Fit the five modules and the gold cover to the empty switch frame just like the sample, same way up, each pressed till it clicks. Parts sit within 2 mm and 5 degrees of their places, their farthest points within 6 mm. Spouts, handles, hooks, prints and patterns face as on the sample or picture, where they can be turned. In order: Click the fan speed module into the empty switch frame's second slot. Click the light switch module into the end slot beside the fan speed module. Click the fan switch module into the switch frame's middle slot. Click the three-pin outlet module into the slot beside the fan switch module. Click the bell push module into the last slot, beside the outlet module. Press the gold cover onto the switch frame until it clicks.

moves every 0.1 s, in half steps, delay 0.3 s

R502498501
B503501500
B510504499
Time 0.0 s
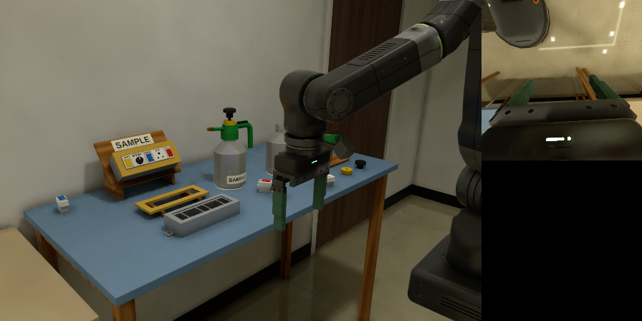C519 R528591423500600500430500429110e606485437

B521507499
B531510498
R496502505 B540513497
B547516497
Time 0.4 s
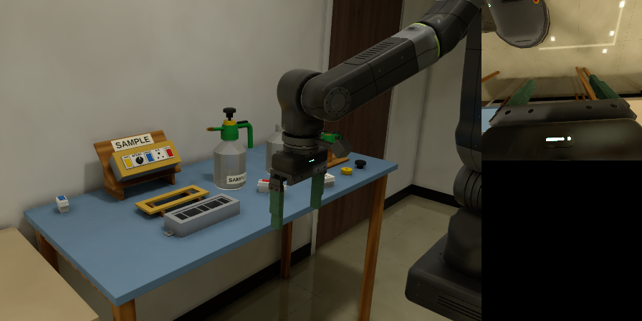C519 R524591425500600500430500429110e601485439

B553519497
B558520496
B561521495
B563521496
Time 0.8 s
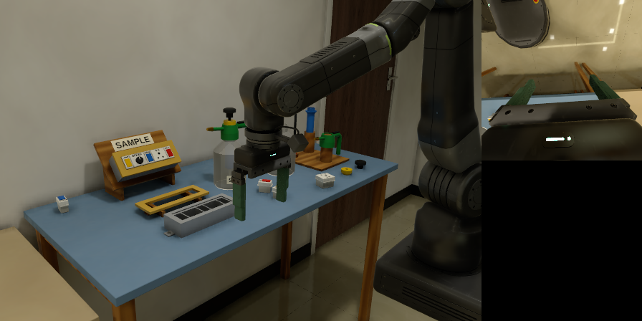C519 R504591435500600500429500429110e582485449

B562521496
B560520496
B555519496
B550517497
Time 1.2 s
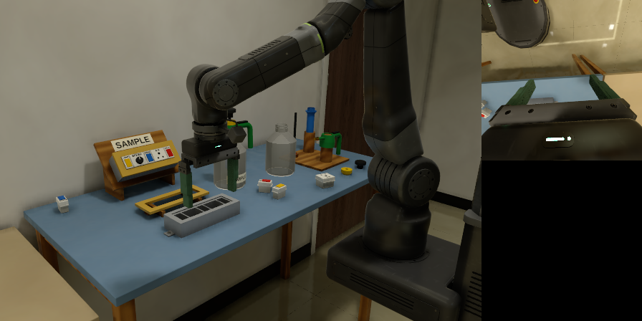C519 R478591450500600500428500430110e556485463

B543515497
B535512498
B525509498
B515505499
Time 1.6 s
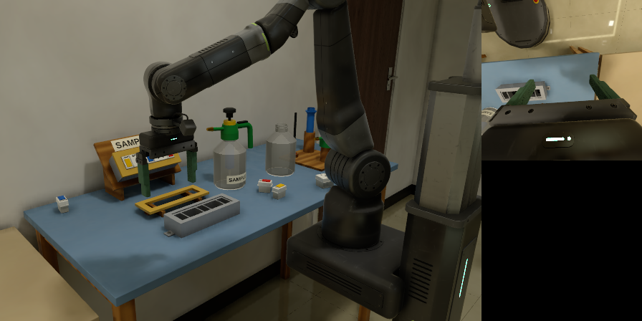C519 R457591462500600500427500431110e535485474

hold
hold
hold
hold
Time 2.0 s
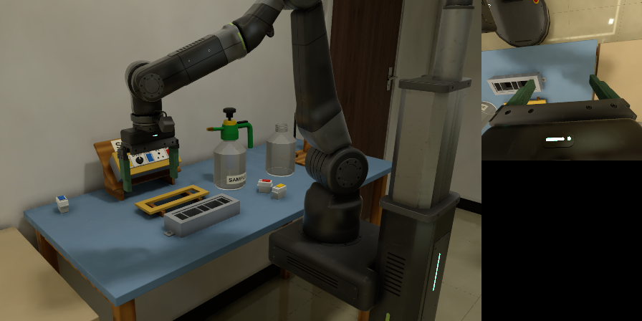C519 R450591466500600500427500431110e529484478

hold
hold
hold
R504486507500498500460
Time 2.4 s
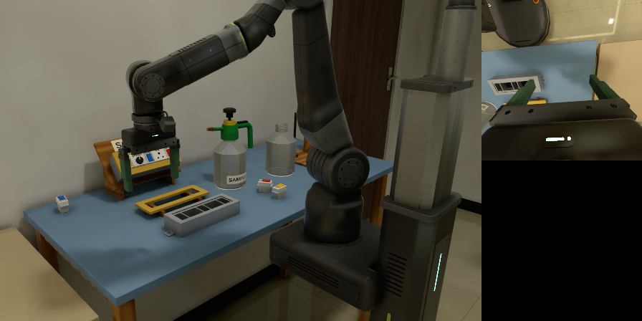C519 R450591466500600500427500431110e529485477

R507472519500494500460
R516462544500486500460
R528458569500476500460
R535460587500470500480
R536464596500468500500
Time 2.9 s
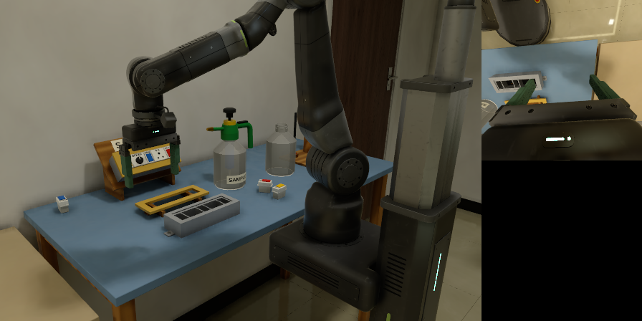C519 R451587469500600500430500429093e532483480

R537468601500468500500
R539472601500466500500
R541474602502466501500
R543476602502466501500
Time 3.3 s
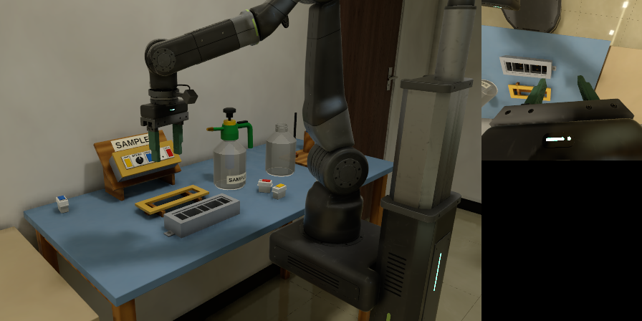C519 R458579488500600500448500415063e543481487

R543476600502466499500
R541476600502466499500
R541478600501466498500
R543478602500466500500
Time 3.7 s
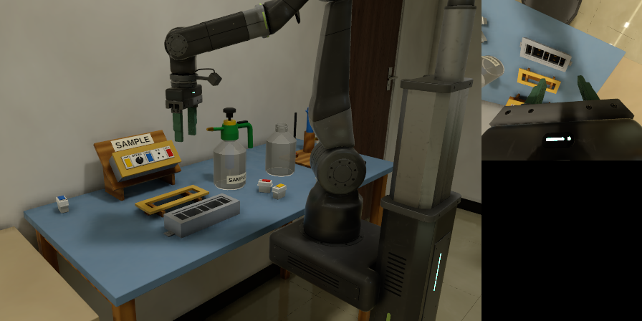C519 R467573510499600499471499404063e551480490

R545478601502468501500
R546476599502468501500
R545478601502466499500
R545482601502466499500
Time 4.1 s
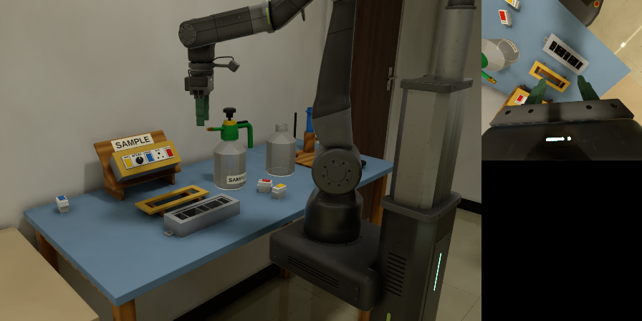C519 R477568532500600499497499400063e554479491

R545484601502468499500
R543486602501468498500
R540492604500468500500
R540500606502468501500
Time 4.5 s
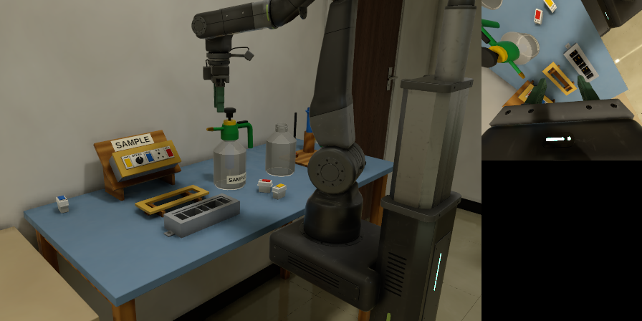C519 R487564553500600499522499402063e552480494

R535506606502470499500
R531512607502470499500
R525522605502470501500
R521530604500472500500
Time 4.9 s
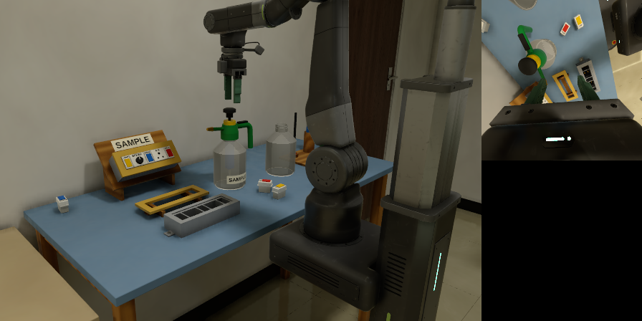C519 R496563576500600499545500410063e546481504

R516536603501474498500
R512544601502476499500
R507550598502476501500
R503552595502478501500
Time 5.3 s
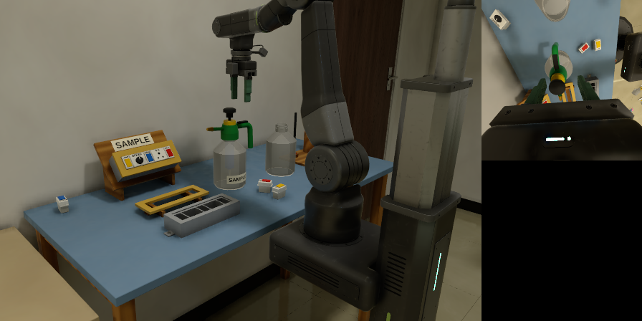C519 R502568599500600499563499422063e538486521

R500556594502480501500
R496560591502480501500
R495562588502480501500
R492564585502480501500
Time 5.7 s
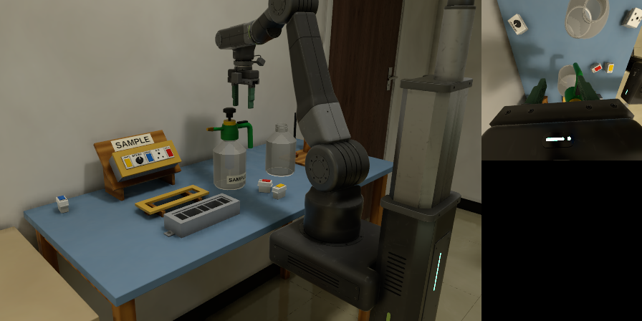C519 R503579621500600499576499435063e532496539

R492566583502482501500
R490568583502484501500
R489570580502484501500
R488572578500484500500
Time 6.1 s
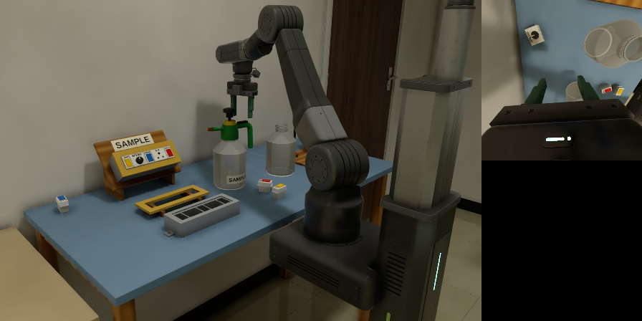C519 R502593640500600499585500447063e526511557

R487572571500486500500
R488570561502488501500
R491560545502490501500
R494550527502494501500
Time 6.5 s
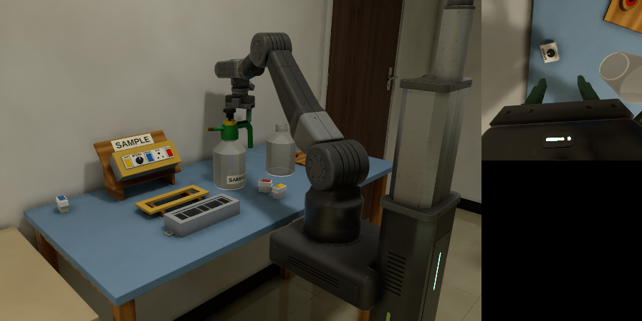C519 R500609659500600499591499458063e522532573

R497538512
R499524502
R501510498
hold
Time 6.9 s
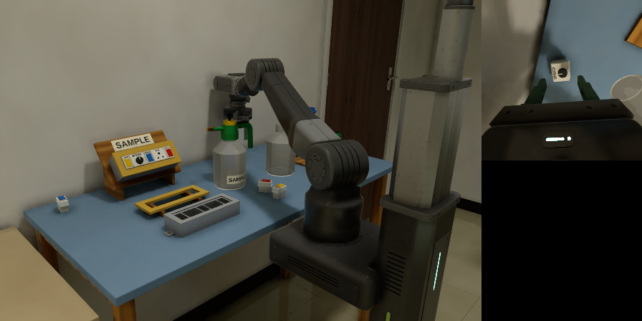C519 R498622668500600499593500464063e520545580

R499498498
hold
hold
hold
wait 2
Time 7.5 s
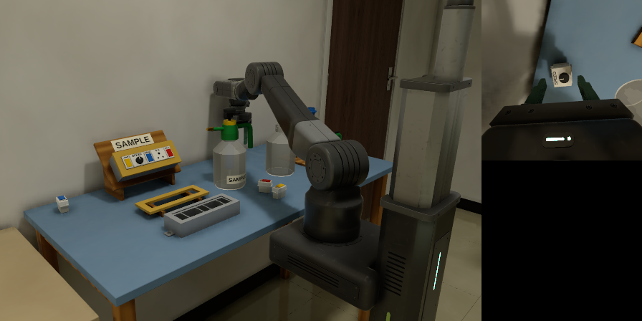C519 R498625668500600500593500463063e520545580

R502494494
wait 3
R498510493500498500500
R497520491
R498530491
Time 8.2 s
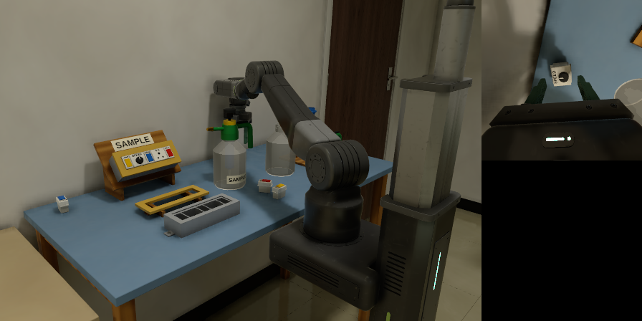C519 R498624668500600500593500463063e520545580

R499534496
R499530496500498500500
R499518498
R501508496
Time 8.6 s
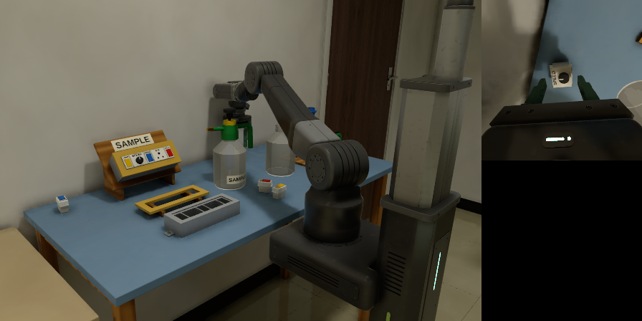C519 R498630667500600500593500464063e519546580

hold
hold
R501498498500500500472
hold
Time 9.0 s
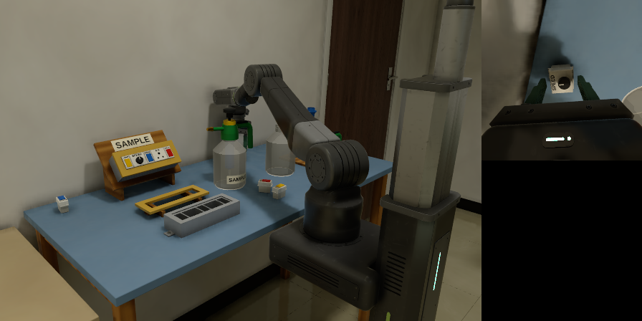C519 R498634666500600500594500465063e519547580

hold
hold
hold
hold
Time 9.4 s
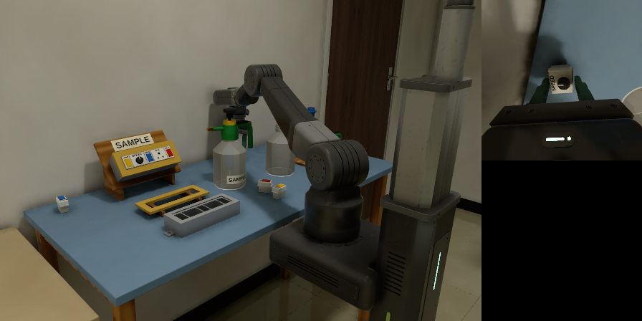C519 R498634666500600499594500465043e519547581

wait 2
R498482493
R494466484500502500500
R485448464500504500500
R477436445500504500500
R467428428501506498500
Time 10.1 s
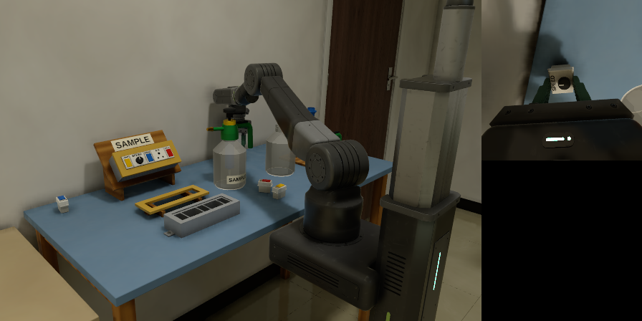C519 R497630665500600499594500465043e519544579

R464432418501508498500
R462436416500508500500
R463438414500508500500
R461440411500508500500
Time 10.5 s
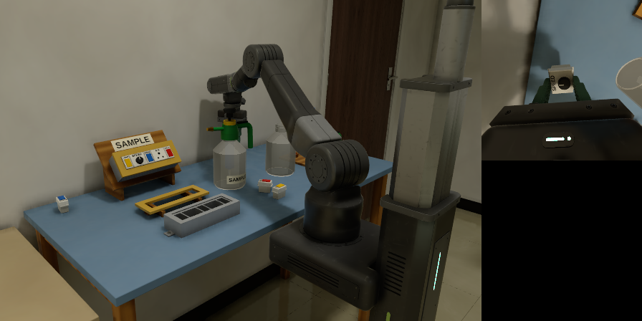C519 R491616651501600500592500460043e517527568

R460442411500506500500
R459446413498508499500
R458448410498508499500
R458450410499508502500
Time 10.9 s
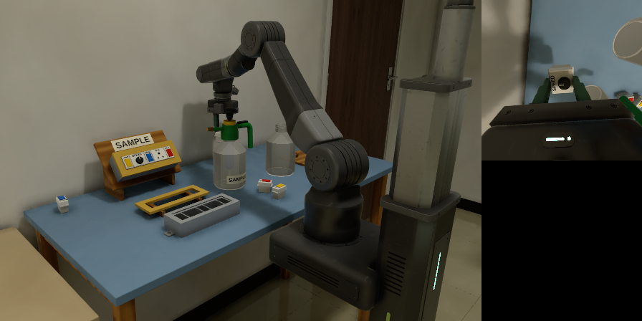C519 R482604632500600501589500455043e516512553

R456450410499510502500
R454452409498510499500
R452456409498510499500
R449462410500512500500
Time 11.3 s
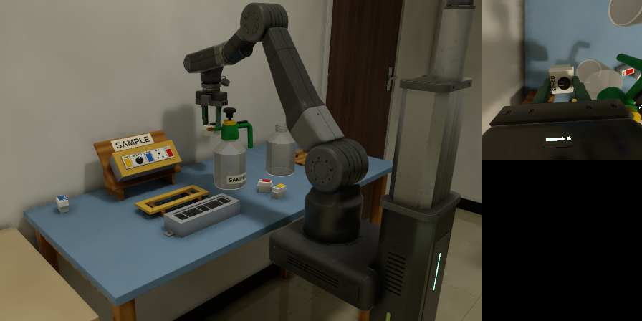C519 R472593613500600500586500449043e517501538

R447468409500512500500
R450486406500514500500
R458502402499514502500
R474516398499512502500
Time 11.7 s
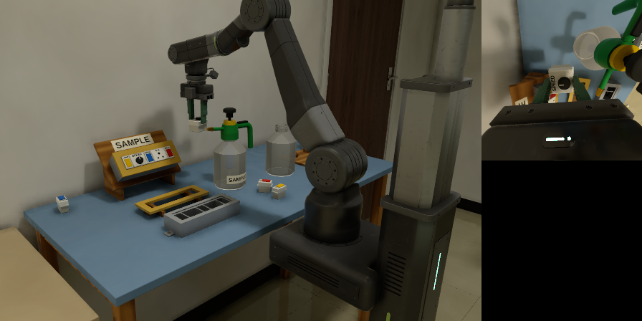C519 R461585593501600500581500442043e516496526

R493526396498510499500
R508528394498508499500
R517524394500506500500
R523522394500506500500
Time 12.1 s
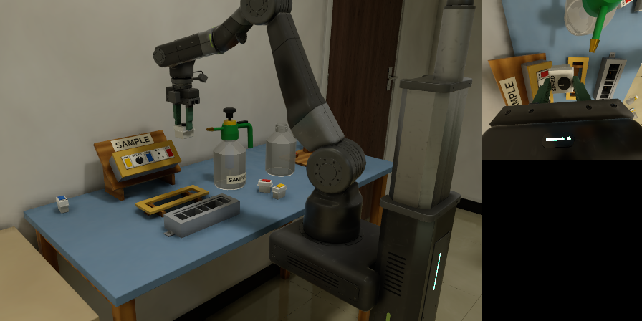C519 R454588571500600500575500434043e517492515

R525522395
R527524395498504501500
R526526397
R528532398500504500500
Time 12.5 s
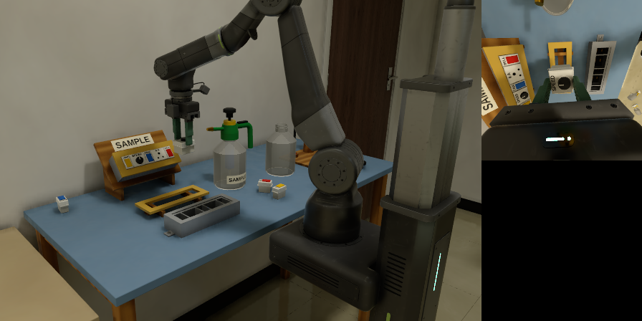C519 R458594548501600500572500431043e523487504

R527538402
R527546410498502499500
R523556423498502499500
R515560448
